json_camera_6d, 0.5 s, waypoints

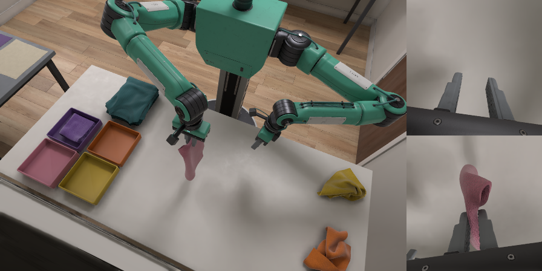R -41 21 840, -4 50 86, -91 -37 17, 12. L 219 31 996, -29 52 80, 51 -62 59, 34. Base. Camera 1049, 4 -50 -86
{"right": {"position": [-0.041, 0.021, 0.840], "rotation": [-0.408, 0.780, -0.474, -0.912, -0.372, 0.172], "gripper": 0.012}, "left": {"position": [0.219, 0.031, 0.996], "rotation": [-0.810, -0.579, 0.090, 0.511, -0.624, 0.591], "gripper": 0.034}, "base": [0.000, 0.000, 0.000]}

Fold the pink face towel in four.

{"right": {"position": [-0.042, 0.020, 0.840], "rotation": [-0.408, 0.780, -0.474, -0.912, -0.372, 0.173], "gripper": 0.008}, "left": {"position": [0.218, 0.030, 0.996], "rotation": [-0.811, -0.578, 0.088, 0.510, -0.625, 0.592], "gripper": 0.034}, "base": [0.013, -0.143, 0.002]}
